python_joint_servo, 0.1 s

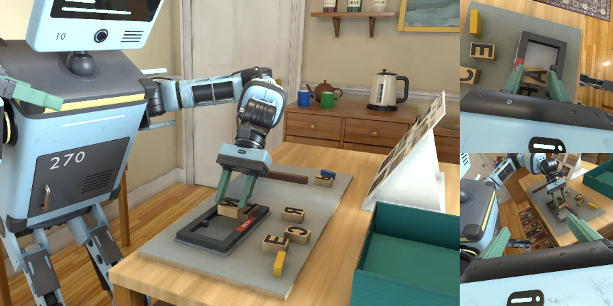R joints 95 56 -16 107 -47 88 -22, 415 -236 330, -1 91 -41, 100 -3 -9, 110. L joints 133 43 -104 103 -66 48 -27, 544 92 79, 13 -60 -79, -98 -22 1, 47. Torso joints 356. Base. Camera 1055 -506 426, -62 72 -29, 76 66 1
right.servo_j([1.653, 0.985, -0.282, 1.872, -0.812, 1.540, -0.379])
right.gripper.move(0.110)
left.servo_j([2.329, 0.759, -1.820, 1.797, -1.144, 0.833, -0.466])
left.gripper.move(0.047)
torso.move(0.356)
base.move(0.000, 0.000, 0.000)

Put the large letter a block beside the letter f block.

left.servo_j([2.304, 0.769, -1.821, 1.796, -1.156, 0.819, -0.494])
left.gripper.move(0.036)
